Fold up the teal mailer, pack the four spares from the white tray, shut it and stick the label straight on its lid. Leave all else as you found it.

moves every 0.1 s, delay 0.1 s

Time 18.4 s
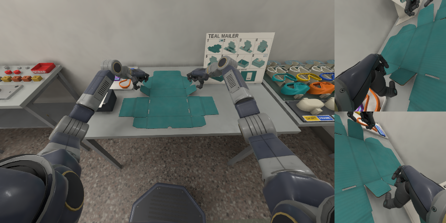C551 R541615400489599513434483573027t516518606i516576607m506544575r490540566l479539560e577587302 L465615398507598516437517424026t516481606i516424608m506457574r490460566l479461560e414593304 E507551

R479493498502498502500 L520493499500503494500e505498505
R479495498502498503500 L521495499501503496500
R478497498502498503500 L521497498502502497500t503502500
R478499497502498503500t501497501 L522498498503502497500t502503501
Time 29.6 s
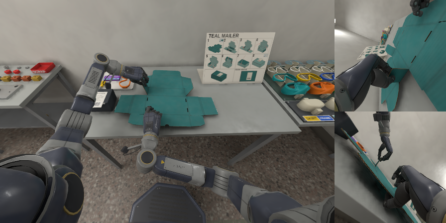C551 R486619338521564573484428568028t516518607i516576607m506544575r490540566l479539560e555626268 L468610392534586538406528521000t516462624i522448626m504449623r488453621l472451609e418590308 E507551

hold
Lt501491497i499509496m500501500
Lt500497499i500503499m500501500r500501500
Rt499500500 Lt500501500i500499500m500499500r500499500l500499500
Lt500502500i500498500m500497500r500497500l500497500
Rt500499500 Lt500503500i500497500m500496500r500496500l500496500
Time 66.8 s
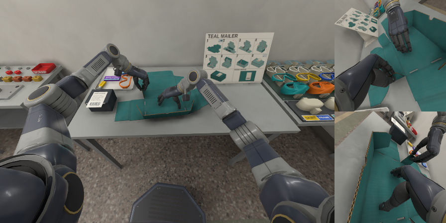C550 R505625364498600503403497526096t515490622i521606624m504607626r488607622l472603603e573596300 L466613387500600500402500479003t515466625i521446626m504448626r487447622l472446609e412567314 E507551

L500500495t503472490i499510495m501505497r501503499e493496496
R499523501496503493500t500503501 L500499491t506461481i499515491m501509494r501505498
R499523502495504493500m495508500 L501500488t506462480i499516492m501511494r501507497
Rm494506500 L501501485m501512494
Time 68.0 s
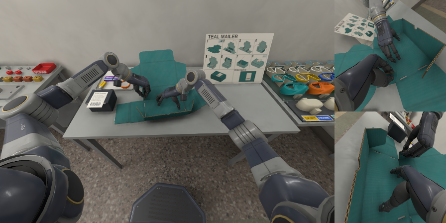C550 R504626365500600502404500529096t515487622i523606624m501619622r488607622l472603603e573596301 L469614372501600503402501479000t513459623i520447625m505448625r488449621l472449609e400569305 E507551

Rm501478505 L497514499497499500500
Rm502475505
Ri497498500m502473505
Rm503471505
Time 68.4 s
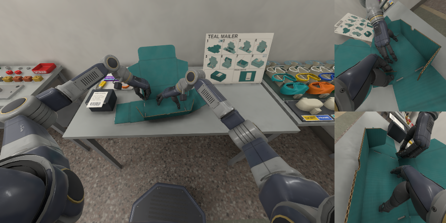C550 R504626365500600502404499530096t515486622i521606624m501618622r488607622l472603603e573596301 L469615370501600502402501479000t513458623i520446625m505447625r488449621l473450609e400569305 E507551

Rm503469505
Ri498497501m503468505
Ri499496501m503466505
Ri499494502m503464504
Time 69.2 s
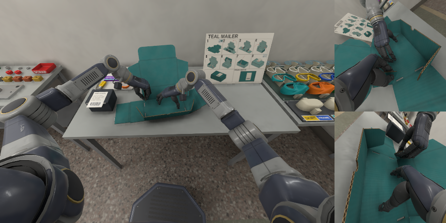C550 R503625366498600503405498530096t515488622i519599626m504606625r488607622l472603603e573596300 L470615370501600502402501479000t514458623i520446625m505447625r488449621l473450609e400569305 E507551

R501493490495490493500i501496501
R501473491496493494500t500498501i501504500m502479501
R501454495498499497500t501496500i501509498m500501501e502473512
R506448495497504500500i501509498m499518501
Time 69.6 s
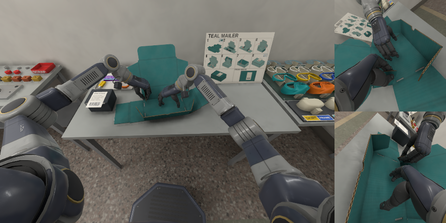C551 R503616361503600500402503521084t514490623i520599626m505579627r488607622l472603603e572589303 L470615369501600501402501479000t514457623i520444626m505447625r488449621l473450609e399569303 E507551

R513453496496508503500m499521500
R520463498495512505500m499519498
R524473499494514507500
R525479498494515507500m500506498
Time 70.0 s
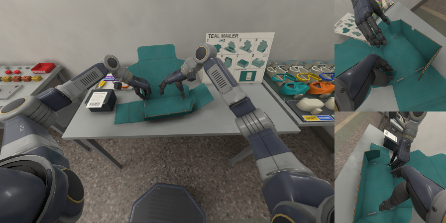C551 R510598360497600494406499534096t515488623i521605624m504603627r488607622l472603603e578584303 L470616369501600501402502479000t514457623i520444626m505447625r488449621l473450609e399569303 E507551

R525482498494515507500m500502499
R524483498493515507500
R524484499493515507500
R524486499494515507500e518502490
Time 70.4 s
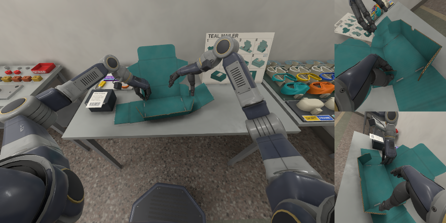C551 R521589359483598487417493556096t515488623i521606624m504606625r488607622l472603603e585586299 L470616369501600501402502479000t514457623i520444626m505447625r488449621l473450609e399569303 E507551

R524491498495515507500
R523496498496515507500
R523500499496516507500
R522503499495516507500
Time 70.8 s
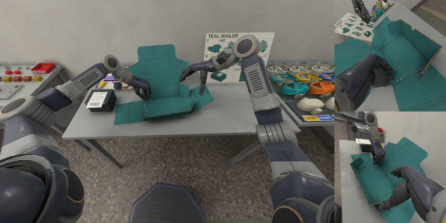C551 R531586358469594486434489574096t515488623i521606624m504606625r488607622l472603603e592590293 L470616369501600501402502479000t514457623i520444626m505447625r488449621l473450609e399569303 E507551

R522507499496515507500
R521510499497515507500
R521511499497516507500
R521511499496516507500
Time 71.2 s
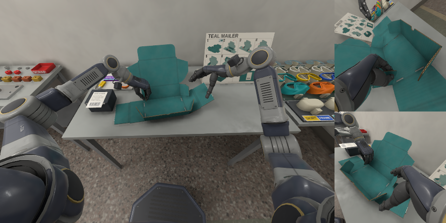C551 R541589358455589490455488588096t515488623i521606624m504606625r488607622l472603603e595599284 L470616369501600501402502479000t514457623i520444626m505447625r488449621l473450609e399569303 E507551

R521511499496516507500
R521511499497516507500
R521511499497516507500
R521511499497515507500e501515480
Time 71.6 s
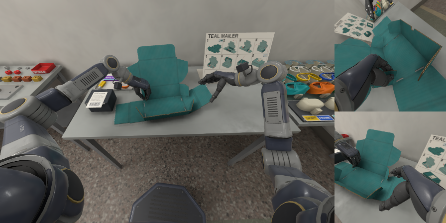C551 R550593357444583498480489597096t515488623i521606624m504606625r488607622l472603603e596607275 L470616369501600501402502479000t514457623i520444626m505447625r488449621l473450609e399569303 E507551

R521511499497515507500
R520512498496516507500
R520514499496516507500
R521518501497516507500
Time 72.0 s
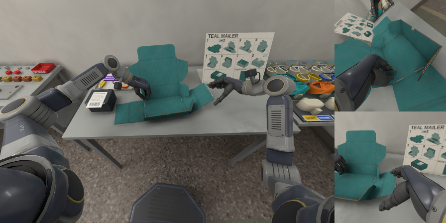C551 R560598357435576509506493600096t515488623i521606624m504606625r488607622l472603603e594614267 L470616369501600501402501479000t514457623i520444626m505447625r488449621l473450609e399569303 E507551

R519526502497514506500
R513537506498509504500
R507540508499504502500
R501525505
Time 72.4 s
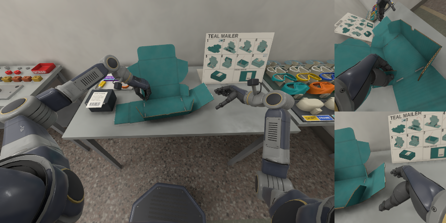C551 R567609359432571518523497597096t515488623i521606624m504606625r488607622l472603603e590620261 L470616369501600501402501479000t514457623i520444626m505447625r488449621l473450609e399569304 E507551

R499507502
hold
hold
hold
hold
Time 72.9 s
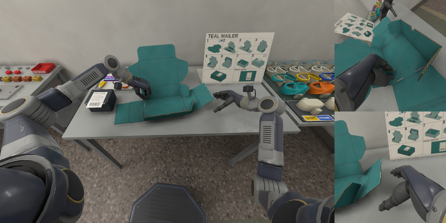C551 R567615360431570518523498597096t515488623i521606624m504606625r488607622l472603603e588622260 L470616369501600501402501479000t514457623i520444626m505447625r488449621l473450609e399569303 E507551

R499499500
hold
hold
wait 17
R492503500
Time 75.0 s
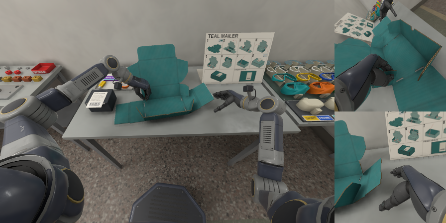C551 R567615360431570518523498597096t515488623i521606624m504606625r488607622l472603603e588622260 L470616369501600501402501479000t514457623i520444626m505447625r488449621l473450609e399569303 E507551

R485506499
R484506498
R486501498
R484487497503499499500e501500500
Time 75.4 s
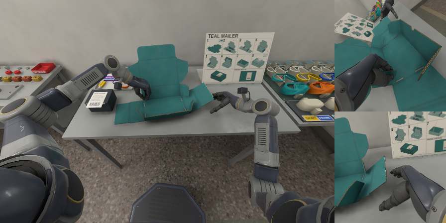C551 R561617359431570518524498597096t515488623i521606624m504606625r488607622l472603603e585623259 L470616369501600501402501479000t515457623i520444626m505447625r488449621l473450609e399569303 E507551

R481474496507497498500
R478473496508496495500
R474479495508495492500 L495510501
R471487494507493491500
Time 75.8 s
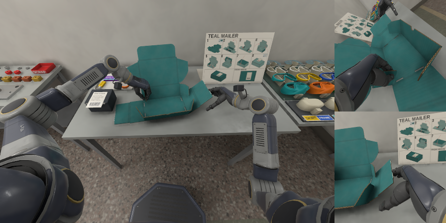C551 R554607358435572522519487597096t515488623i521606624m504606625r488607622l472603603e586623260 L470616369501600501402501479000t515457623i520444626m505447625r488449621l473450609e399569303 E507551

R471493495506493492500 L495510500
R482496497503496495500 L496513497499497501500
R493499499 L496516493499495501500
L496518491499493501500
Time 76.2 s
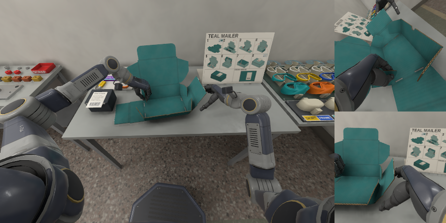C551 R545604356440577522510479597096t515488623i521606624m504606625r488607622l472603603e585622261 L470617368501600501403501476000t515456623i520444626m505446625r488449621l473450609e398570302 E507551

L497519491498493501500
L497520491498493501500
R497500499501500499500 L498519492499493500500
R488500497502500495500 L497520494498495500500
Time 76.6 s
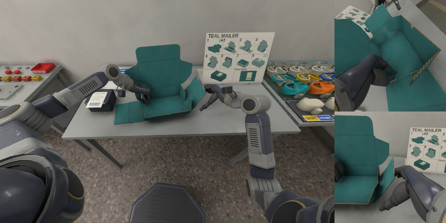C551 R545605356440577522510479597096t515488623i521606624m504606625r488607622l472603603e585623261 L470621365501600502405502468000t516456623i520444626m505446625r488448621l474450609e396572299 E507551

R478501496503500490500 L497523495e501507499
R475503496504500489500 L496527496
R477505497505500489500 L496529497
R479505498504501490500 L495528498
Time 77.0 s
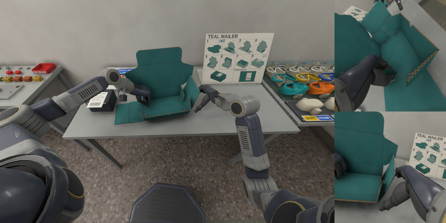C550 R536606355453584528506471596096t515488623i521606624m504606625r488607622l472603603e582624263 L471623366502600507406504466000t514456623i520444626m505446625r488448621l478450609e394573298 E507551

R482505499503501491500
R490503501
R496502502i501498500
R499502503499499499500e505498502
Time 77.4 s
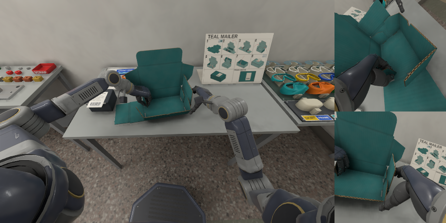C550 R532607354460586531505468595096t515488623i521607624m504606625r488607622l472603603e580624264 L471624366501600508406504466000t514457623i520444626m505446625r488448621l479450609e394574298 E507551

Ri501497501
Ri501496501
Ri501494502
Ri501493502
Ri501491503
Ri500491503
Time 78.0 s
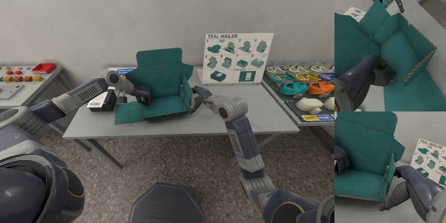C550 R532607355461587531504468595096t515488623i521604624m504606625r488607622l472603603e581624264 L471624365501600508406504466000t514457623i520444626m505446625r488448621l479450609e394574298 E507551

Ri500491502
hold
R498502502i501495501
hold
R497502502500501500500
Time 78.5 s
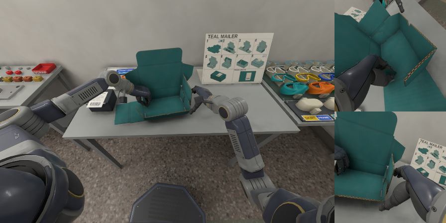C550 R532607354461587531504468595096t515488623i520598626m504606625r488607622l472603603e581624264 L471624365501600508406504466000t514457623i520444626m505446625r488448621l479450609e394574298 E507551

R494502502500506499500i502495501
R490502502500511498500
R487502502500513497500
R487502501500513497500
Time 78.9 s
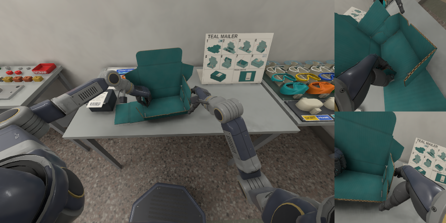C550 R530607355466587536515467593096t515488623i520597626m504606625r488607622l472603603e577624266 L470624365501600508406504466000t514457623i520444626m505446625r488448621l479450609e394574298 E507551

R486502501501513497500
R486502502501513497500
R486502503500512497500t501500500i502496501
R486502503499511496500
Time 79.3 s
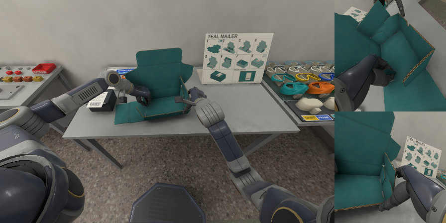C550 R526607355478588543533465588096t514488623i520597626m504606625r488607622l472603603e572623272 L470624365501600508406504466000t514457623i520444626m505446625r488448621l479450609e394574298 E507551

R486501503498510495500i503494502
R486501503498509495500i503494501
R485501503497509496500i504493501
R485501503497508496500i504494501
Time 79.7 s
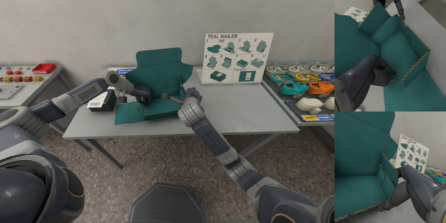C550 R523607355491590544546465581096t515487623i519599626m504606625r488607622l472603603e566619281 L470624365501600508406504466000t514457623i520444626m505446625r488448621l479450609e394574298 E507551

R485501504497507495500i505492502e486486522
R485501504496507494500i505491503e485485522
R484501503494506493500t502501500
R483502502491505492500i504491502
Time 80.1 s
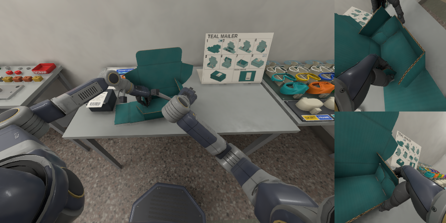C550 R519606355504592539555465576096t514487623i521600626m504606625r488607622l472603603e560613290 L470623366501600508406504466000t514457623i520444626m505446625r488448621l479450609e394574298 E507551

R483503503488505491500t502502500i503492501e473482517
R483503503486504491500t502503500i503493501e459493504
R486505501485500492500t502504501i502494501e459502494
R490507499486495493500e471504492
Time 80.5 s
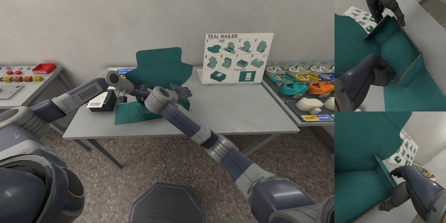C550 R514607354518596522557472577096t516490622i523600626m504606625r488607622l472603603e545609292 L471624365502600508406504466000t514457623i520444626m505446625r488448621l479450609e394574298 E507551

R497505500491492495500t499499501i501493502e489505494
R501505500496490497500t498497500
R503505500498490499500t499497500i500491502
R503504500498489499500
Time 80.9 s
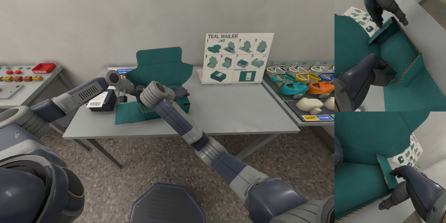C550 R513608353523596515546476586096t515489623i523601626m504606625r488607622l472603603e544611290 L471623365501600507406504466000t514457623i520444626m505446625r488448621l479450609e394573298 E507551

R505504500498486499500t500499500
R507504499499483500500i500492502
R507505499499482501500i500493501
R508505500498483500500i499493501
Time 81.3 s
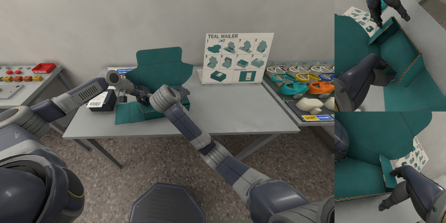C550 R516608352520596519529476592096t515488623i522600626m504606625r488607622l472603603e549615287 L471623365502600507406504466000t514457623i520444626m505446625r488448621l479450609e394573298 E507551

R508504501498483500500
R508504501498483500500
R508504502499484500500i500492502
R508504503499484500500
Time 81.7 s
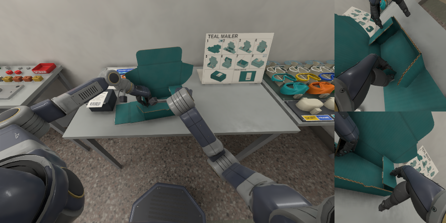C550 R519608352514596523502476597096t515488623i521599626m504606625r488607622l472603603e557620281 L471623365502600507406504466000t514457623i520444626m505446625r488448621l479450609e394573298 E507551

R508504503499484500500
R508505503498484500500
R508505504498484500500i500493501
R507505505498484499500
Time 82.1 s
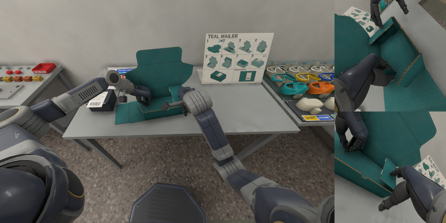C550 R522608352508596526478476595096t515488623i521599626m504606625r488607622l472603603e562622277 L471623365501600507406504466000t514457623i520444626m505446625r488448621l479450609e394573298 E507551

R507505506498484499500i500494501
R508504506499484500500
R508504506499484500500i501494501
R507504507498485499500
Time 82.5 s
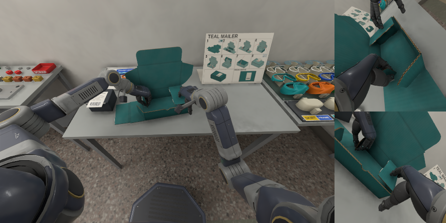C550 R525608354502596527456476586096t515488623i520598626m504606625r488607622l472603603e566622276 L471623365501600507406504466000t514457623i520444626m505446625r488448621l479450609e394573298 E507551

R505504506498490499500
hold
hold
hold
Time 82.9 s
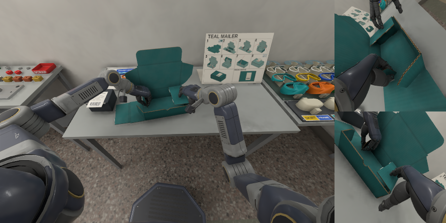C550 R526608355499596527446477581096t515488623i521597626m504606625r488607622l472603603e568621277 L471623365501600507406504466000t514457623i520444626m505446625r488448621l479450609e394573298 E507551

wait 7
R502504506500494500500t500512501i500491501m500493500r500492500l500494503
R503505509500488501500t500516502i500489500m500488500r500488500l500490505
R504505510499486501500t500514500i500491499m500488500r500489500l500490505
R503504511499486501500t499511500i500491499m500488500r500489500l500492503
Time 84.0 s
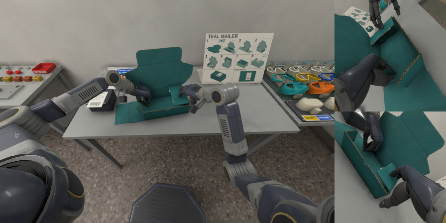C550 R527609356495596527437476574080t515501625i520593626m504597625r488597622l472595607e570620278 L471623365501600507406504466000t514457623i520444626m505446625r488448621l479450609e394573298 E507551

R500503515499484502500t500504500i501496500m500489500r500489500l500496501
R496503519499483502500t500504500i500494500m500495500r500496500l500496501
R497504517498485502500t500501500i500499500m500501500r500496500l500498500
R498505512498489502500t500508500i500495500m500501501e506489510
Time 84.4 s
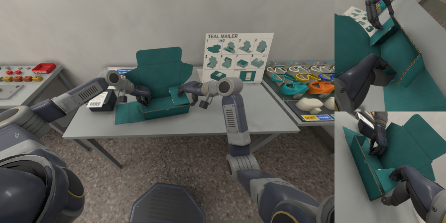C550 R526608362485596524422473556063t515508624i521586625m504586625r488588622l472588609e572616283 L471623366501600507406504466000t514457623i520444626m505446625r488448621l479450609e394573298 E507551

R499504510498490502500t501516499i500492500m500497500
R499504509498490502500t501521498i500489500m500494500
R499504509498491501500t500494500i500501500m500498500
R498504510498491500500t500490500
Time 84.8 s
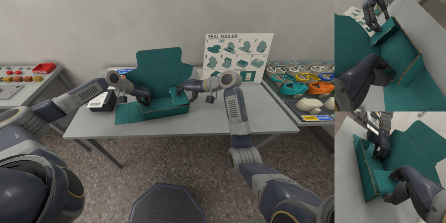C550 R525609364479596520415472545051t515517624i521582625m504585625r488585622l472587609e573613286 L471624366501600507406504466000t514457623i520444626m505446625r488448621l479450609e394574298 E507551

R497505511497491500500t501488500i500504500
R497505511497490500500t500496500
R496506513497486500500t500501500
R495507514497484500500t500502500m499501501
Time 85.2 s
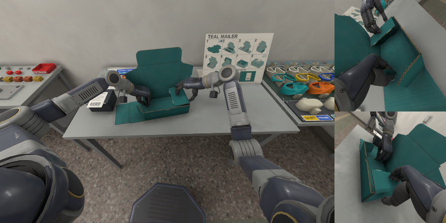C550 R524609367475596513409472530062t515507624i521585625m504583625r488585622l472587609e573605294 L471624366501600507406504466000t514457623i520444626m505446625r488448621l479450609e394574298 E507551

R495506512498485499500i500499500
R494505508499487497500m499502501
R494505506499489497500m500501501
R495505505500489497500
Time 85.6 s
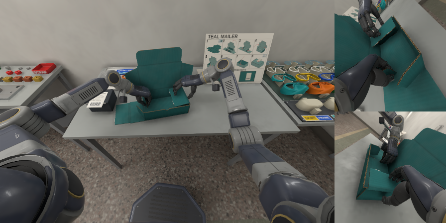C550 R522610370474596505404474510061t515509624i521584625m503585625r488585622l472587609e570596301 L471624365501600507406504466000t514457623i520444626m505446625r488448621l479450609e394574298 E507551

R495507506502487494500
R495509507503487492500
R496507506502492494500
hold
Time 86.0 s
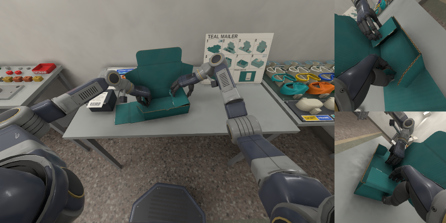C550 R520612372481598504402481492061t515509624i521584625m504585626r488585622l472587609e567589305 L471624365502600507406504466000t514457623i520444626m505446625r488448621l479450609e394574298 E507551

R500503503
hold
hold
R501510503503497493500t500504500i500496500m500495500r500496500l500496500 Li500522490r500503499
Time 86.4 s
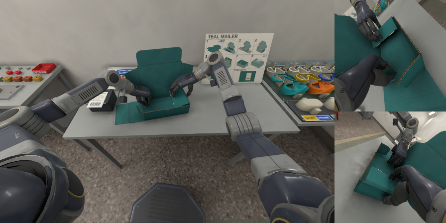C550 R520612372482598504402482491061t515509624i521584625m504585626r488585622l472587609e567588306 L471624365502600507406504466000t514457623i520444626m505446625r488448621l479450609e394574298 E507551

R502517504507495487500t500512500i500488500m500488500r500488500l500488500
R504518505507495487500t500512500i500501500m500500499r500488500l500488500
R507517505506496489500t500511500i500504500m500504499r500488500l500489500
R507515505505496492500t500503499i500495499m500497499r500497499l500498500
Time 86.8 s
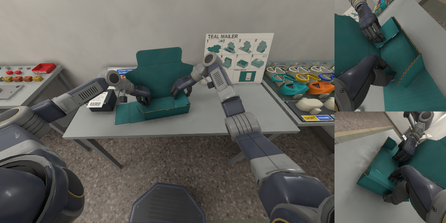C550 R522618373497599513401499484047t515520625i521581626m504581625r488574622l472575609e567589305 L471624365502600507406504466000t514456623i518445625m505446625r487448621l478450609e394574298 E507551

R506513504503497496500t500501499r500498499
R505511504500498501500t500500499i500492500m500492500l500501500
R505509503499498503500t500502500i500495500m500495500l500499500
R503507503499499503500t500503500i500496500l500498500
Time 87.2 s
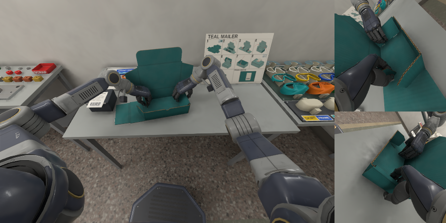C550 R525622374500599516402503479038t515522623i521575625m504575625r488572621l472573609e567590305 L471624365502600507406504466000t514456623i518445625m505446625r487448621l478450609e394574298 E507551

R500506503499500503500t500505500i500495500m500497500l500497500 L495524500
R499504503499500502500t500506499i500494499m500496500l500497500 L495521500
R500502503499500502500t500507499i500493499m500496500l500497500 L495517500
R500501502499500503500t500507499i500493499m500496500l500497500 L495514500
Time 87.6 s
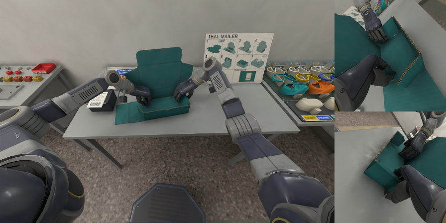C550 R525624374496599515402499479028t515528623i521570625m504571625r488571621l472570609e567590305 L471624365502600506406503466000t514456623i518445625m505446625r487448621l478450609e394573298 E507551

R500501501499500503500t501507498i500493499m500496499l500497500 L496510500
R500501500500500502500t501507498i500493499m500495499r500499500l500496500 L496507500
R501500500500500502500t501507498i500493499 L496504499
R500500499499500503500t500507499i500494499m500497500l501497500 L497504499
